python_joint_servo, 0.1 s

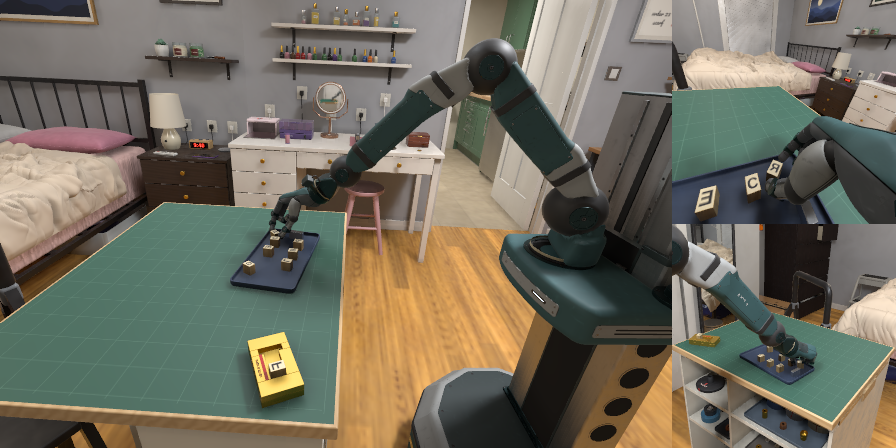R joints 18 35 103 -5 47, 695 -165 30, 43 32 -84, 60 -80 0, 17, tips 15 24 124, 15 69 125, 6 43 74. Torso joints 472. Camera 593 644 428, -5 -91 -42, -100 4 4
arm.servo_j([0.308, 0.604, 1.797, -0.092, 0.817])
arm.gripper.move(0.017)
arm.move_thumb(0.015, 0.024, 0.124)
arm.move_index(0.015, 0.069, 0.125)
arm.move_middle(0.006, 0.043, 0.074)
torso.move(0.472)

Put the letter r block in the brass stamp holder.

arm.servo_j([0.308, 0.605, 1.798, -0.093, 0.817])
arm.gripper.move(0.011)
arm.move_thumb(0.016, 0.029, 0.124)
arm.move_index(0.015, 0.065, 0.125)
arm.move_middle(0.006, 0.044, 0.074)
